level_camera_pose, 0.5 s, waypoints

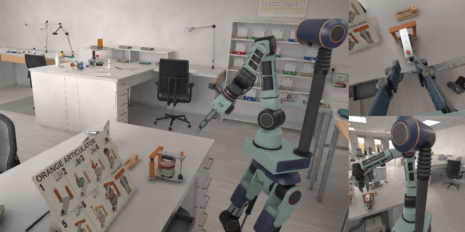R 133 412 1101, -53 82 20, 35 0 94, 32. Base. Camera 701, 2 32 95, 100 -5 0
R533603525447582520535500594032 B500500500

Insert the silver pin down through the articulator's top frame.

done
